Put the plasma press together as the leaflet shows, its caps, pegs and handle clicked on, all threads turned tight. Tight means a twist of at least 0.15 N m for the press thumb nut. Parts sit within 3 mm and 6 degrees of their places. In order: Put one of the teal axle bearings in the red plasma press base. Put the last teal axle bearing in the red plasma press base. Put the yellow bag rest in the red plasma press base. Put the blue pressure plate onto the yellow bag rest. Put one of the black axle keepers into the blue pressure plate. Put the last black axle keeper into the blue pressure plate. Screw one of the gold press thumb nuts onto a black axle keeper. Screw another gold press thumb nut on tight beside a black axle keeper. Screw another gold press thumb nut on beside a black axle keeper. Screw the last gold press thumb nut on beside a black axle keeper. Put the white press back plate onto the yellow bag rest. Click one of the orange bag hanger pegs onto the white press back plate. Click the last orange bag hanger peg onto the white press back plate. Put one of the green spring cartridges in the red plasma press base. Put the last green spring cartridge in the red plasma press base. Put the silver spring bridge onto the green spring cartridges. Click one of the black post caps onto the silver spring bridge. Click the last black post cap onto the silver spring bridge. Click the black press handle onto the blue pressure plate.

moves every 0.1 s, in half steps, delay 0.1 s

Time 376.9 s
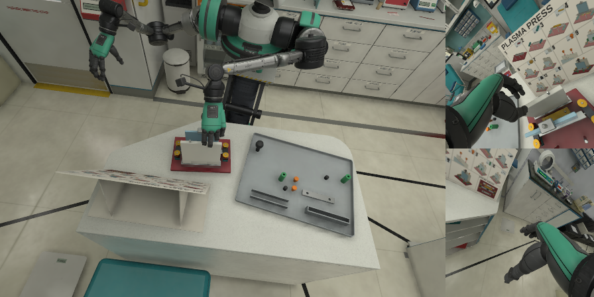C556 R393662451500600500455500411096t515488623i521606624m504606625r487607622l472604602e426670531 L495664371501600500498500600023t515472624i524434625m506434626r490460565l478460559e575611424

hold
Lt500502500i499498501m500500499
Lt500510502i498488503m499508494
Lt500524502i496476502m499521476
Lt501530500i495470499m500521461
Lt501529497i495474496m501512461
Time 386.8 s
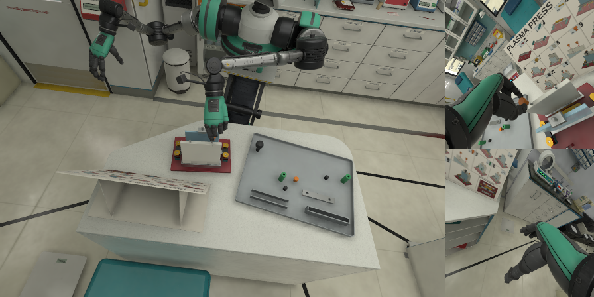C556 R393662451500600500455500411096t515488623i521606624m504606625r487607622l472604602e426670531 L499661372513599493501506600006t516468625i515439626m507455563r490457556l478458551e576611424

L502502499497500499500
L502504499
L501506502497500499500i501510497
L501506502496500501500
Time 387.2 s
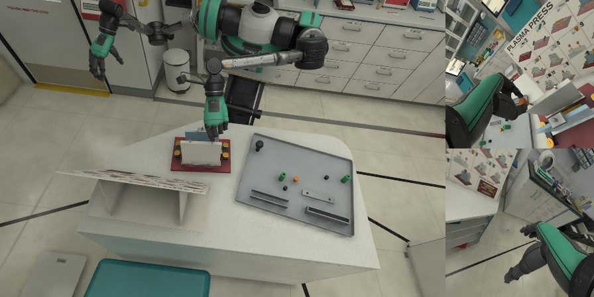C556 R393662451500600500455500411096t515488623i521606624m504606625r487607622l472604602e426670531 L499661372513599492501508600006t516468625i515439626m507455563r490457556l478458551e576611424

L502506499
L502508499
L500508500
L500508500
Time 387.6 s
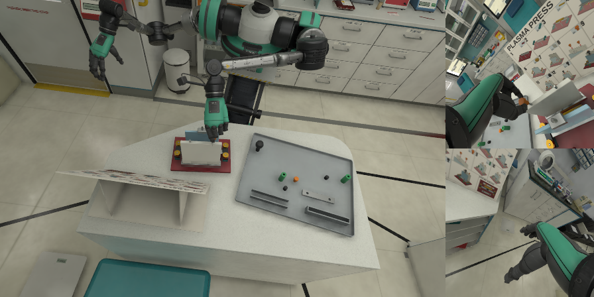C556 R393662451500600500455500411096t515488623i521606624m504606625r487607622l472604602e426670531 L499663372513599490501510600006t516468625i515439626m507455563r490457556l478458551e576611423

L500508500
L501510502
L500510500
L500510500
